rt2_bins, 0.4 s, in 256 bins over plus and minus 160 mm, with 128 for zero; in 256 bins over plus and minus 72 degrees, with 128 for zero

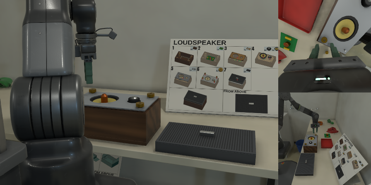R 516 168 158, 0 0 -100, -84 -55 0, 38. Base. Camera -392 -328 381, 91 32 -26, 32 -95 -1

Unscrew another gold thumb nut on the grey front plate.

0 133 122 129 128 128 123 167 128 128 128
